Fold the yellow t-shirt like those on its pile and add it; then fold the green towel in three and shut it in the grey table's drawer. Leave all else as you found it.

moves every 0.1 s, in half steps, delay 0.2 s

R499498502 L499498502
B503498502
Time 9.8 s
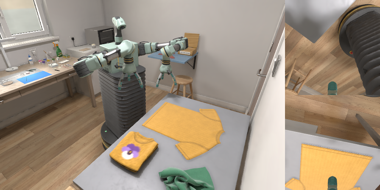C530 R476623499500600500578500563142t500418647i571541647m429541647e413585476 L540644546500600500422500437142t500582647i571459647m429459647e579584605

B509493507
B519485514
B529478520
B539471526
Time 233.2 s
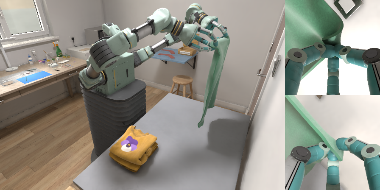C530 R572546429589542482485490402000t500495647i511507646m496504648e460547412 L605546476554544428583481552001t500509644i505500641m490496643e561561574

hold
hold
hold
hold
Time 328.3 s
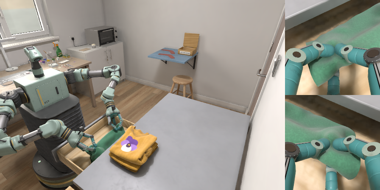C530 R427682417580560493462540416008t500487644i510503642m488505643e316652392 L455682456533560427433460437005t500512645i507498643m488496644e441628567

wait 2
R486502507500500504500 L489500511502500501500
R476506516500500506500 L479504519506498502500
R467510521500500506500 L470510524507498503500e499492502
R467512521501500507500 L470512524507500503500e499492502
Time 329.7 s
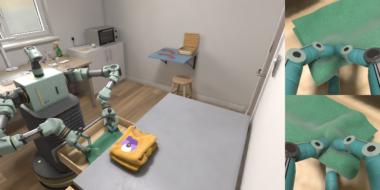C530 R417690423570571494457535417008t500487644i510503642m488505644e315652391 L446690463530571436436465432005t500512645i507499642m488496645e440626567

R492526503502500516500 L495528507515498506500
R493524501502500516500 L498524506513498505500
R496518500 L498516504509500504500
L498508504506500502500
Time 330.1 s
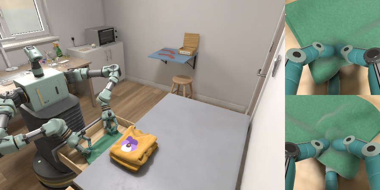C530 R416695424564577494454532417008t500487644i509503642m488504644e317651392 L444695464527577442437468429005t500512645i507499642m488496645e440625563

Lt500479487
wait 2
R496494500500500504500 L498494504504500502500
R493490501i477489484m526488481 L498490506506500502500i478511483m528513479
R492486503500500506500t500514493i483493490m520491487 L495486507506500502500t500485491i485507489m521509486e497478492
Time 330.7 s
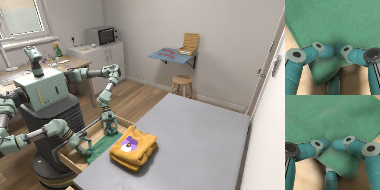C530 R416697425560579495453530417008t500487644i509503642m488504644e319651393 L444697464526579445438470428005t500512645i507498642m488496645e440625561

R490486502500502504500t500501499i498501499m505500497 L494486508506500502500t500498498i499499499m507501496
R490484502500502504500t500484502i515512504m488510502 L494486508t500515502i516488504m490491502
R488484502500500504500t500492502i510508504m494507502 L496486509504500502500t500508502i511491505m496494502
R490484502500500504500t500485501i516512503m488510501 L494484508504500502500t500516502i518487504m489490501
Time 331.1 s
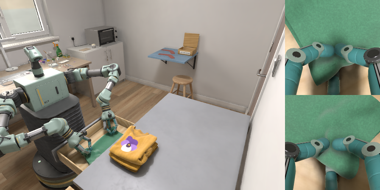C530 R415696425558581495452529417010t500486645i510503643m486505645e320649393 L443696464524581447438471427006t500512645i507498643m487495645e440622561

R490484504500500504500t500495500i507505501m494505500 L494484508506500502500t500505500i507495501m495496500
R491484505500500504500t500489500i510506500m490506500 L492484508t500510500i510494500m490494500
R490484504500500504500t500485500i514508500m486507500 L492482508504500502500t500515500i513493500m486493500
R490482504500500506500t500478500i519511500m481510500 L492482510504500502500t500522500i519490500m481489500
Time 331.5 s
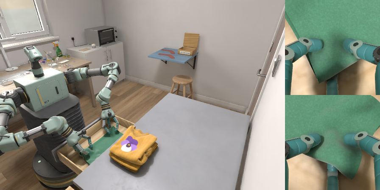C530 R413694425556583495451528418042t500471646i525515647m475515647e319647392 L443694466523583449439472426038t500527647i523486647m477486647e440620561

R487480505500500506500t500481500i517510500m483509500 L491480511506500502500t500521500i519490500m481489500
R486474507500500506500t500489500i511506500 L488474512506500502500
R484468508502500505500m495503500 L486468512506500502500
R482460507502500505500 L486460513506500502500
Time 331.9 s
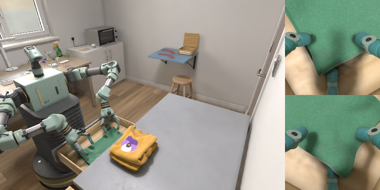C530 R412692425554584494450526418084t500449647i543525647m457524647e320644392 L442692467523584451439473425079t500549647i541477647m459476647e439617561

R482452507502500505500 L486454513506500502500
R482446507 L487446516
R484440508 L487442514
R484436506 L487434514
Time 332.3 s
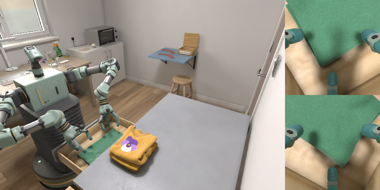C530 R409686427551586495449526418093t500446647i547527647m452527647e320640392 L440686470521586454439475425093t500554647i547473647m453472647e438612563

R484428506 L488428512
R485422505 L491420511
R487420505 L492420510e481454514
R491442505 L492442508
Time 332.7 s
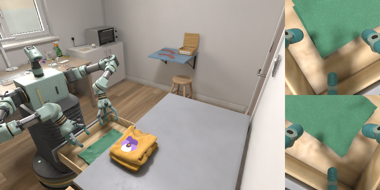C530 R406676428550586495449525418093t500446647i547527647m452527647e319633391 L438676472521586454439475424093t500554647i547473647m453472647e436606566

R495468502 L496468505
hold
hold
hold
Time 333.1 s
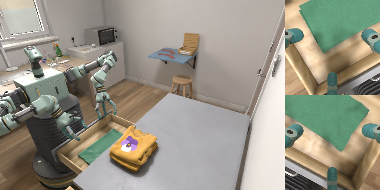C530 R404665428550586495449525418093t500445647i547527647m452527647e318627391 L437665473521587454440475424093t500554647i547473647m453472647e433600568

R482498538499504502500t500504500i497498500m503498500 L499494528502496501500t500501500i501499500
R466498577499510502500t500509500i492496500m508496500 L501492555504494502500t500502500m499500500
R453498606500514504500t500507500i494497500m506497500 L504490578504492502500
R452500610500516504500t500506499i492495499m508496499 L506490585504490502500i501499500
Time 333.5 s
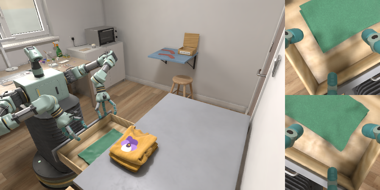C530 R404665429550587495448525418092t500446647i547527647m453527647e318626392 L437665474521587455440475424093t500555647i547473647m453472647e433599569

R453502602500516504500t500502500i498498500m502499500 L506490583505490504500m499499500
R455504596500516504500t500510500i492495500m508495500 L505488580505490504500t500501500i501499500m498499500
R461504588500516504500t500511500i490494500m510494500 L503488580505490504500m499499500
R463506582502516505500t500512500i489494500m510494500 L503490581506490502500i501499500m499499500
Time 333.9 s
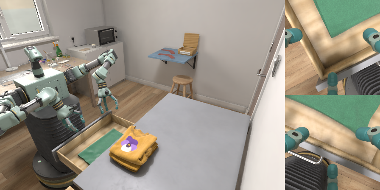C530 R396666447547588491441524423074t500455646i539522646m461523646e327622396 L438664487522588458444476420096t500556647i548472647m452472647e432600581

R470506572501516503500t500512500i489494500m511494500 L503490581506490502500
R474508563501514503500t500511500i489494500m511494500 L505490580506490502500t500501500i501499500m499499500
R483510551500514504500t500512500i489494500m511494500 L505488580506490502500e477508566
R488510543500514504500t500503499i496497498m504497498 L505490580506490502500t500502500i502500500m499500500
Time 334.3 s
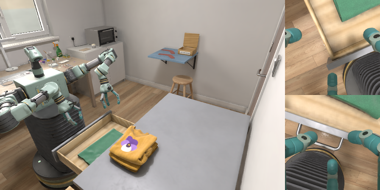C530 R390667461544589487433523429048t500469646i528516647m471516647e338618403 L439662501523589461450477417098t500557647i549471647m451471647e429601594

R493514532501514503500t500511495i486492493m514492493 L503488580506490502500m499500500
R496520524502512501500t500504500i496498500m504498500 L503490580506490502500i501500500m498499500
R498532521500510500500t500501502i500500502m504498502 L503488580506490502500m499499500
R500542520500510500500t500502503i502501504 L503488580506490502500t500501500i501499500m499499500
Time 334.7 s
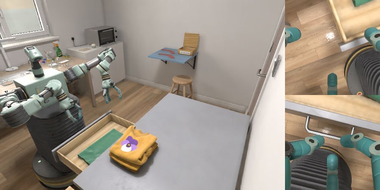C530 R388669469541590484427522435024t500479645i517510644m482510644e347617411 L440661515524591465455478413100t500559647i551471647m450471647e425603606

R499552517498510499500t500503501i498499501m502499501 L503488580506490502500
R500560515499510497500t500505500i496498500m504498500 L503490575506490502500
R499568513499508497500t500505500i495497500m504498500 L502492553e485534535
R500574511501508498500t500505500i496498500m504497500e521534517 L499494528
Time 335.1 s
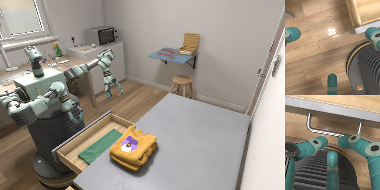C530 R388676472540590481423522440017t500484647i515509647m486508646e352620415 L441659529524592469460480410102t500560647i551471647m449470647e420609617

R499578508501508498500t500505500i496497500m504497500e519522517
R498576504501508498500t500505500i495497500m504497500e517518520
R497554503t500505500i495497500m505498500
R497528501500504500500t500505500i495497500m505498500
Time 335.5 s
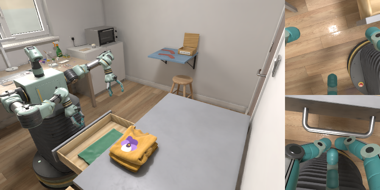C530 R388688474540589479420522444006t500490647i510506647m491505647e356626418 L442659536524593471463481409103t500560647i551470647m449470647e417613622

Rt500506497i492496496m507496496
Rt500515492i482490488m518489488
Rt500523485i472484477m528484477
Rt500526482i469482472m531481472
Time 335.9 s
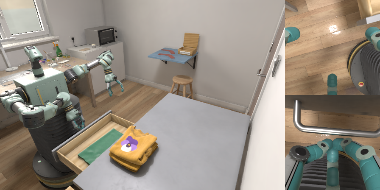C530 R388696475539589478419523446000t500493648i507504648m493504648e358628420 L442659536524593471463481409103t500560647i551470647m449470647e417613622

Rt500526482
R501498498
R504498495
R508498492
R514496488
R517496485
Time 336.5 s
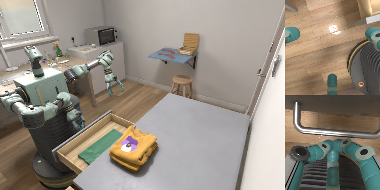C530 R389696474539589478419522447000t500495646i505504647m495504647e358628420 L442659536524593471463481409103t500560647i551470647m449470647e417613622

R520496484
R526498480
R530498476499500497500
R538498472498500495500
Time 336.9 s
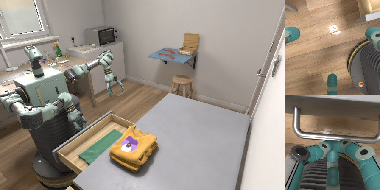C530 R392696472539589478418522447000t500495646i505504647m495504647e356628418 L441659536524593471463481409103t500560647i551470647m449470647e418613622

R544498467496500494500
R551498461496500494500
R560498456496498494500
R565496449497500492500
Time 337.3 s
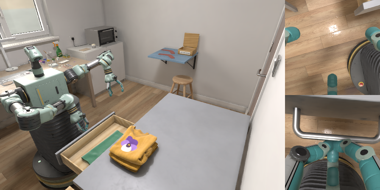C530 R398696467541588476419523446000t500495646i505504647m495504647e355629416 L442659536524593471463481409103t500560647i551470647m449470647e417613622

R570496447
R571496445498500495500
R573498444498500495500
R574496442497500492500
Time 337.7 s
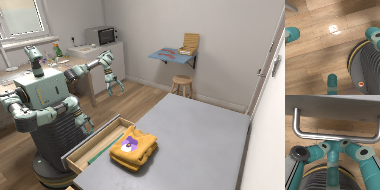C530 R410696459544586475420525446000t500495646i505504647m495504647e352629414 L442659536524593471463481409103t500560647i551470647m449470647e417613622

R576496443497500492500
R573496444497498492500
R572498448496498494500
R567498450496500494500
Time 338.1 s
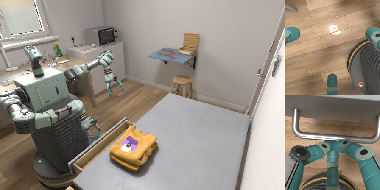C530 R423695450546585473420527446000t500495646i505504647m495504647e351631412 L442659536524593471463481409103t500560647i551470647m449470647e417613622

R561496454496500494500
R555496458497500492500
R548496464
R541498469498500495500
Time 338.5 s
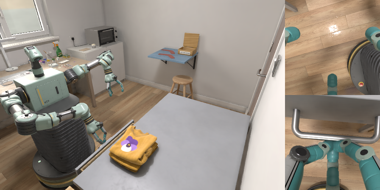C530 R435695442549583472421528445000t500495646i505504647m495504647e352633413 L442659536524593471463481409103t500560647i551470647m449470647e417613622

R533498473
R529498477
R523498481
R517498485
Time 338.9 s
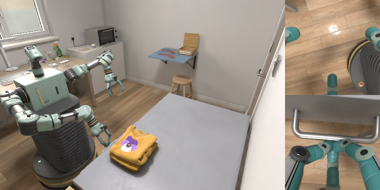C530 R441695437551581471422529444000t500495646i505504647m495504647e354635415 L442659536524593471463481409103t500560647i551470647m449470647e417613622

hold
hold
hold
hold
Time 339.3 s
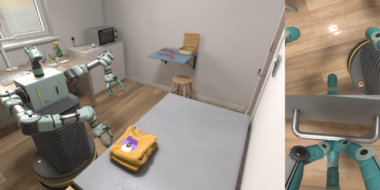C530 R445695434551581471422529444000t500495646i505504647m495504647e355636416 L442659536524593471463481409103t500560647i551470647m449470647e417613622

R505498493
R511498489
R517498485
R514498488
R510498491
R507498494
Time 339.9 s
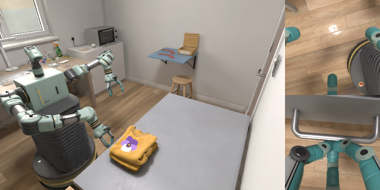C530 R447695433551581471422529444000t500495646i505504646m495504647e355636416 L442659536524593471463481409103t500560647i551470647m449470647e417613622

hold
hold
hold
R485492505t500525483i471481474 Lt500504500i504498500m496498500
